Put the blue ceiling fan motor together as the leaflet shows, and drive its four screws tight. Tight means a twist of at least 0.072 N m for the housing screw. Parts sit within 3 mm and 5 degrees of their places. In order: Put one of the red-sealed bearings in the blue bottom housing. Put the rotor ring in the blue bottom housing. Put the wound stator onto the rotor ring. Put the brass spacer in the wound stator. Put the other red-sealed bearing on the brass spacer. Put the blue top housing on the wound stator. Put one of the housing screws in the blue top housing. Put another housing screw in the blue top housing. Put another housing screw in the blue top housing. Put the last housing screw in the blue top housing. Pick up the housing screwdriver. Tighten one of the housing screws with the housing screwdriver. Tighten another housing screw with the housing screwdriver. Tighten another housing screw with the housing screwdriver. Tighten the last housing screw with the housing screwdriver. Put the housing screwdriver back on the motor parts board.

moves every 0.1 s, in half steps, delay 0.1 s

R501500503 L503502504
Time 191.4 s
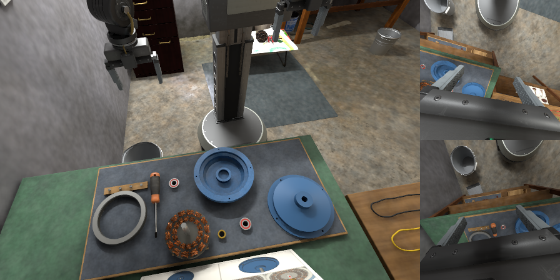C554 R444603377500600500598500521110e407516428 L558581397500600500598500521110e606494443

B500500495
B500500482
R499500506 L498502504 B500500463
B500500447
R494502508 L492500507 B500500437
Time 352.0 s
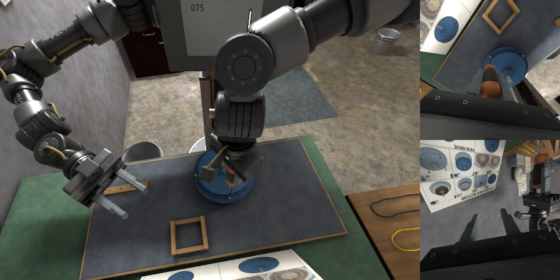C554 R461599283586506449551500586046e363585369 L510616305500600500430500571029e564524327

L501500503500378500500
L501500503500378500500e507520490
L502500501500376500500e503510495
L500500500500376500500e498502499
L499500502500378500500
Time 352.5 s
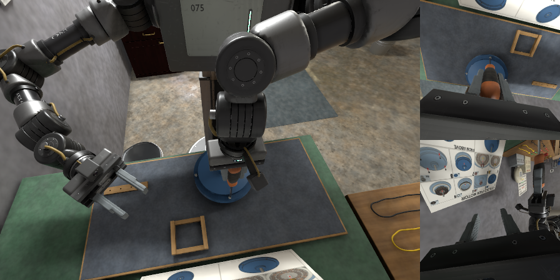C554 R461599283586506449551500586046e363585369 L510616305500600500403500477029e565527325

L499498502500378500500e500500500
L501498503500376500500e500498500
L502500501500376500500e498490504
L499500502502378501500
L500500500502376501500e499498502
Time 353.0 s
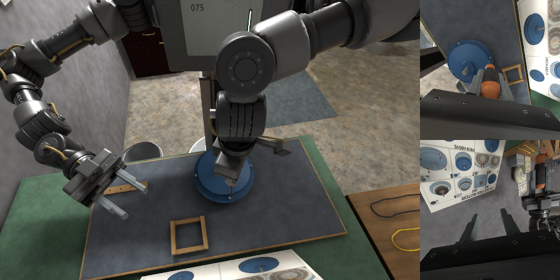C554 R461599283586506449551500586046e363585369 L510616305500600500468500405029e566528325

L500500500500402500500
L500500500500446500500e497490505
L499498502500482500500
hold
hold
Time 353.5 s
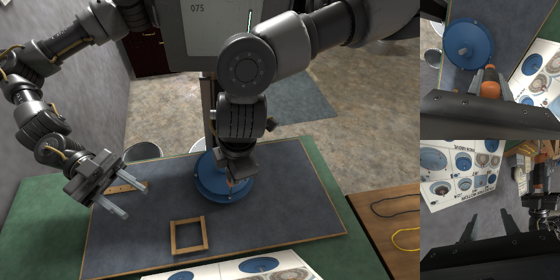C554 R461599283586506449551500586046e363585369 L510616305500600500533501405029e565527326

L500502500
L500506500
L500512500
L502512501500504500500
L502510501500524500500
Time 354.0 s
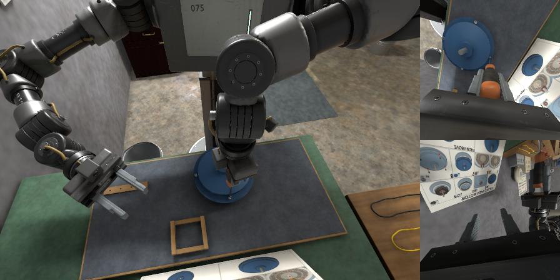C554 R461599283586506449551500586046e363585369 L510617305500600500533500406029e565528325

L502508501500550500500
L502508501500582500500
L503508499501606498500
L501508498501620498500e486478511
L501508498501624498500e485476512
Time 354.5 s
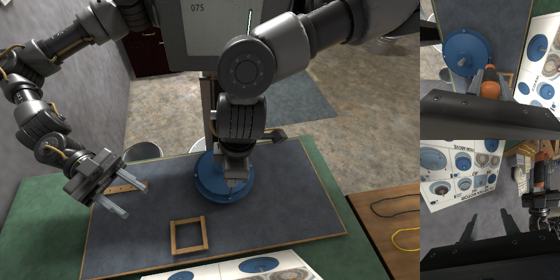C554 R461599283586506449551500586046e363585369 L510617305499600500486500401029e565526326

L502508501501624498500e482476513
L502508501501624498500e482478513
L503508499501624498500e482478513
L503508499501626498500e481480515
L503508499500626500500e481480515
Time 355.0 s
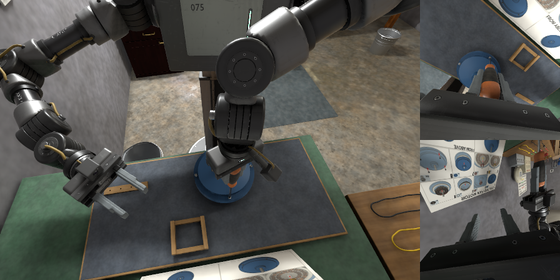C554 R461599283586506449551500586046e363585369 L510617305500600500408500460029e561519330

L502508501498624499500
L503508499498624499500e486492506
L501508498499626497500e490500502
L501508498501624498500e497506496
L501508498501624498500e494502499
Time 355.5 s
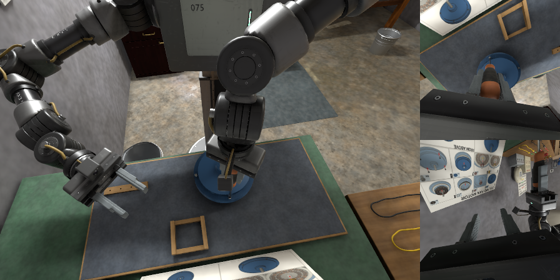C554 R461599284586506449551500586046e363585369 L510617305500600500418500558029e559516332

L503508499500624500500e498502499
L503508499500626500500e500506496
L501508498500626500500e501504498
L501508498500624500500e499504497
L501508498500624500500e498502499
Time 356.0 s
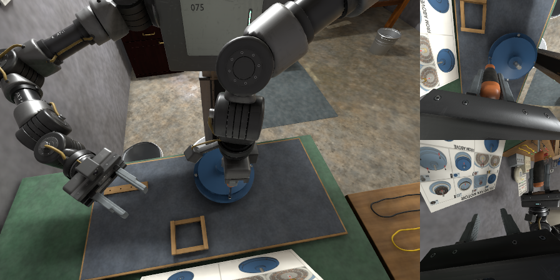C554 R461599283586506449551500586046e363585369 L510617305500600500507500600029e558516332

L500510500498624499500e499504497
L500510500498624499500e498502499
L500508500500618500500
L501500498500582500500
L501492498500534500500
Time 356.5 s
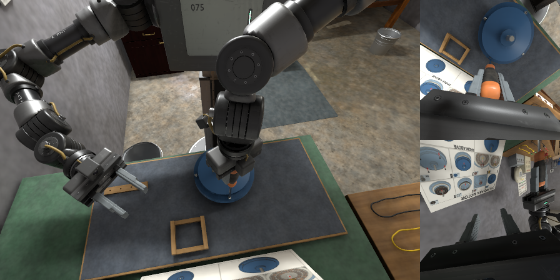C554 R461599284586506449551500586046e363585369 L510617305500600499588500548029e558515333

L501490498500486500500
L500490500500452500500
L501496503500418500500
L500498500500394500500
L501500498500382500500
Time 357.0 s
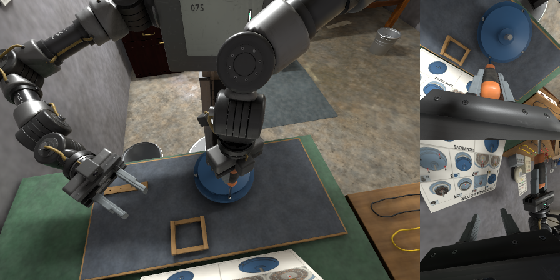C554 R461599283586506449551500586046e363585369 L509616305500600500581500558029e559515333

L501500498500378500500
L500500500500378500500
L502500501500378500500e508520488
L502500501500376500500
L502500501500376500500
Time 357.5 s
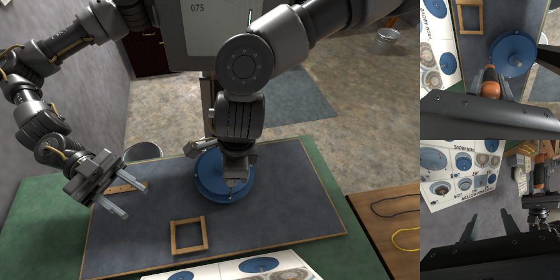C554 R461599283586506449551500586046e363585369 L510616305500600500495500600029e562521329

L500500500500376500500
L502500501500376500500e504516491
L502500501501378498500
L501500503501378498500
L499500502500376500500
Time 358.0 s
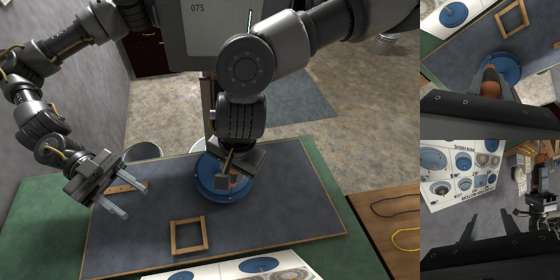C554 R461599283586506449551500586046e363585369 L510616305500600500412500547029e564525326

L500498500500376500500e503504499
L503500499500376500500
L502498501500378500500e498492504
L499498502500378500500e500498500
L499498502500378500500e500498500
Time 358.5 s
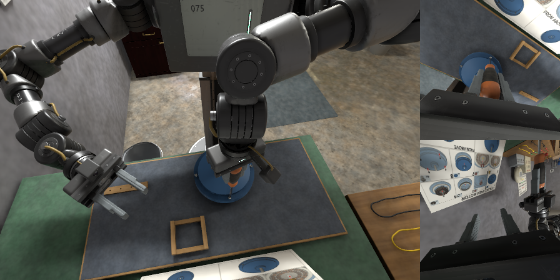C554 R461599283586506449551500586046e363585369 L510616305500600501414500449029e566528325

L499500502500378500500e498502499
L500500500500378500500e500500500
L500500500500376500500e499496502
L501500503500384500500
L501498503500424500500
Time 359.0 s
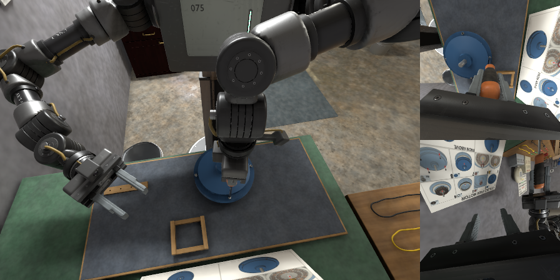C554 R461599283586506449551500586046e363585369 L510616305500600500499500400029e566528325

L502500501502466501500
L500500500
L500500500
hold
L500500500
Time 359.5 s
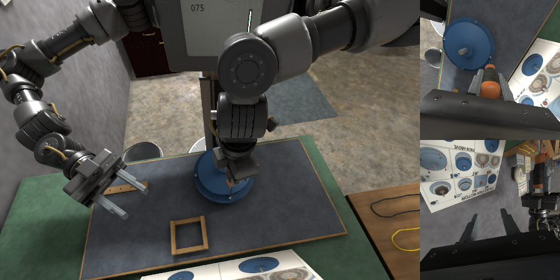C554 R461599283586506449551500586046e363585369 L510616305499600501533501405029e566529325

L500504500
L500508500
L500512500
L500510500498512499500
L500506500500534500500e494492504
L500508500500566500500
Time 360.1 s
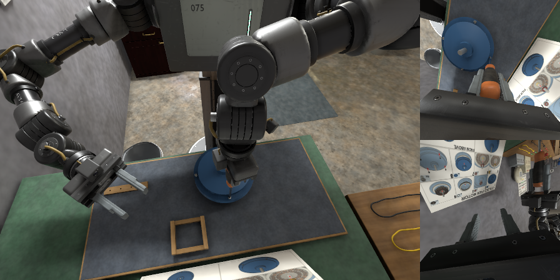C554 R461599283586506449551500586046e363585369 L510617305499600500531500405029e566530324

L500508500500596500500
L500508500500616500500
L503508499500622500500e487476512
L503508499500624500500e484474514
L502508501500626500500
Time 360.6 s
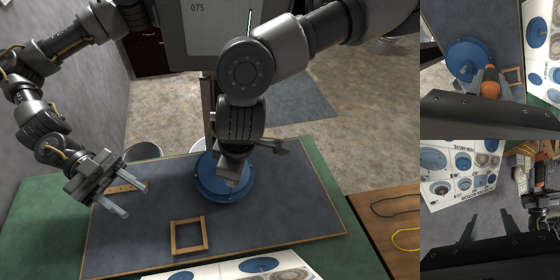C554 R461599283586506449551500586046e363585369 L510617305500600500457500410029e564525326

L500508500499626497500
L501508498501626498500
L501508498501624498500e481476515
L503508499500624500500e481476515
L502508501498624499500e480476517
